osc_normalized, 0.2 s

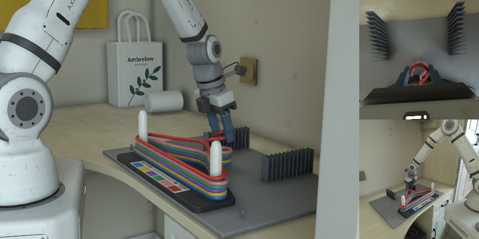R 510 319 101, 25 10 -96, 36 -93 0, 49. Base. Camera 225 -839 413, 14 96 -22, 99 -15 0

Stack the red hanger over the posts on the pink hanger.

[0.006, -0.001, -0.118, 0.000, 0.000, 0.000, 0.29, 0.000, 0.000, 0.000]
